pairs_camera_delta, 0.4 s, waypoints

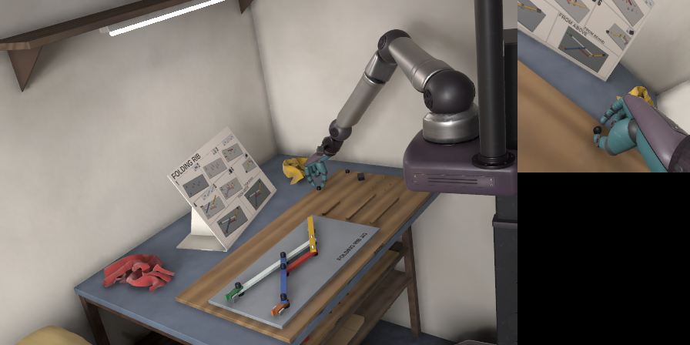R 211 40 2062, 18 91 38, -80 -9 59, 12, tips 15 28 125, 15 65 125, 7 43 74, -9 40 66, -21 39 59. Base. Camera 1661, -18 -91 -38

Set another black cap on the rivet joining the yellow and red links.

position x=+1 y=+6 z=+2 rotation rx=+0.1 ry=+0.0 rz=+0.0 grip=-2 thumb thumb_x=+1 thumb_y=+3 thumb_z=+0 index index_x=+0 index_y=-2 index_z=+0 middle middle_x=+0 middle_y=+0 middle_z=+0 ring ring_x=+0 ring_y=+0 ring_z=+0 little little_x=+0 little_y=+0 little_z=-1 | base forward=+0 left=+0 turn_left=+0.0
